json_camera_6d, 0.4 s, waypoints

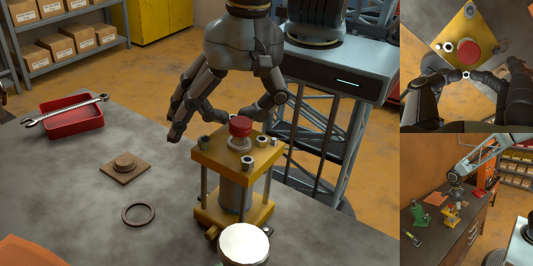R 53 -21 597, -6 82 57, -99 2 -13, 13, tips 0 -20 157, 30 96 176, 0 17 160, -30 95 176. Base. Camera 1398, 0 -81 -58
{"arm": {"position": [0.053, -0.021, 0.597], "rotation": [0.113, 0.574, -0.811, -0.992, 0.015, -0.128], "gripper": 0.013, "thumb": [0.000, -0.020, 0.157], "index": [0.030, 0.096, 0.176], "middle": [0.000, 0.017, 0.160], "ring": [-0.030, 0.095, 0.176]}, "base": [0.000, 0.000, 0.000]}

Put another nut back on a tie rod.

{"arm": {"position": [0.053, -0.020, 0.598], "rotation": [0.114, 0.574, -0.811, -0.992, 0.015, -0.128], "gripper": 0.029, "thumb": [0.000, -0.027, 0.157], "index": [0.030, 0.112, 0.166], "middle": [0.000, 0.026, 0.160], "ring": [-0.030, 0.114, 0.165]}, "base": [0.000, 0.000, 0.000]}
